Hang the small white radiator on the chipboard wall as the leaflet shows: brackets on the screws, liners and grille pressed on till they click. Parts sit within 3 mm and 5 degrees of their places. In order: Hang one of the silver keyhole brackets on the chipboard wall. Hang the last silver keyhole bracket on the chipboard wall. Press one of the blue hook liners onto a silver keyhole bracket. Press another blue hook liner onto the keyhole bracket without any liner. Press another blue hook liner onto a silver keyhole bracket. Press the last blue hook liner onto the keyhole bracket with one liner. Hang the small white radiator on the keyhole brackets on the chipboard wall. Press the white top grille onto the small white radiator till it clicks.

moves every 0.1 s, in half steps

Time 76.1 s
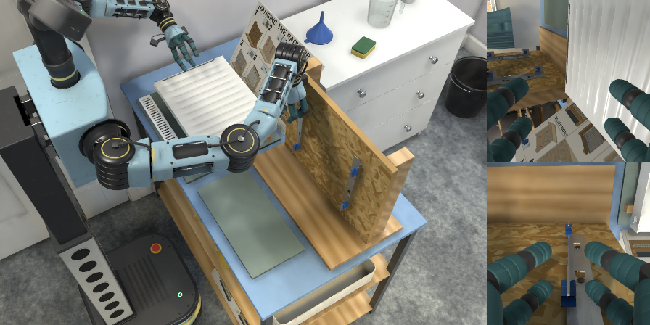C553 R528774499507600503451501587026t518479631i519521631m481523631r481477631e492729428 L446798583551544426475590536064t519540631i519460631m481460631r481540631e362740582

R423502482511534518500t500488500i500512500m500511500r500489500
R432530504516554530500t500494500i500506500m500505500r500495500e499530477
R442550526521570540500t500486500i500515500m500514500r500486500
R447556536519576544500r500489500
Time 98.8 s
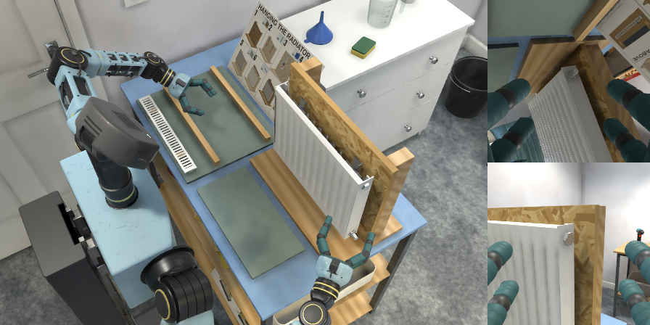C553 R557767396545482588589500455089t519447632i519553631m481552632r481447631e475791301 L461807539577558474554463576060t519538631i519462631m481462631r481538631e374735507

R495466479 L468524408545574549500
L447544419539570555500
R500496497 L421556447538558562500
L392558494540532569500
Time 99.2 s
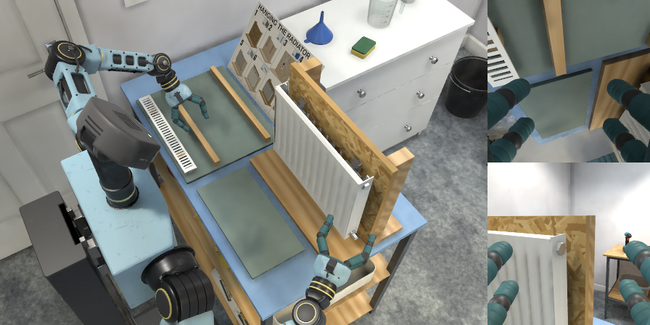C553 R557764394548481586587500451089t519448632i519553631m481552632r481447631e473789299 L450815527542585467587472540060t519538631i519462631m481462631r481538631e374730506

L373554533543506572500
L365546561546482569500
L373542571544468559500
L405548559534470542500
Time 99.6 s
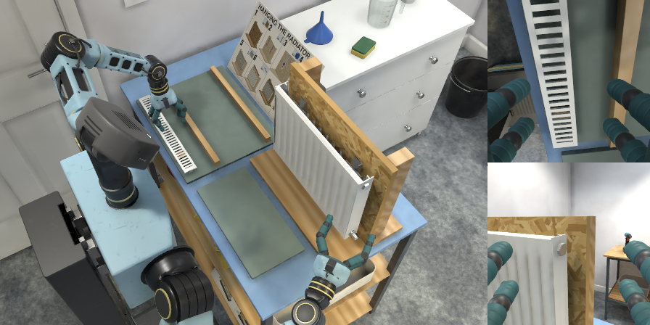C553 R557764394548480585587500451089t519448632i519553631m481552632r481447631e473789299 L428824537509599492589496545060t519538631i519462631m481462631r481538631e375722505

L439554540524480527500
L471544517512490514500
hold
hold
